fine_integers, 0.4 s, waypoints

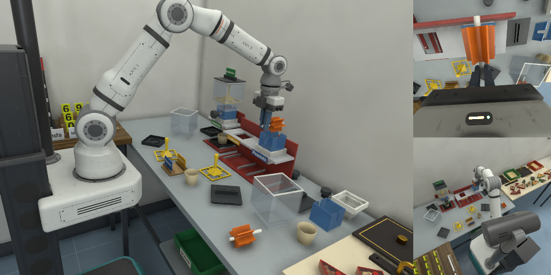R 611 -185 248, 0 0 -100, -7 -100 0, 9. Base. Camera -147 -845 585, 56 74 -38, 82 -57 7
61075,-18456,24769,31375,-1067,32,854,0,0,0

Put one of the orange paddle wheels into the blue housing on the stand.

61113,-18456,22704,31373,-1064,48,37,0,0,0
